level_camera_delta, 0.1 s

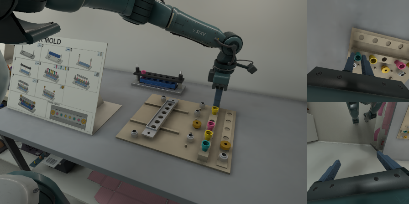R 61 -68 -117, 0 100 0, 8 0 100, 110. L 233 368 580, 0 100 0, -40 0 -91, 21. Base. Camera 425, 0 54 84, 100 0 0

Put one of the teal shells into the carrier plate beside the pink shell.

L500490500500500500494 B500500500
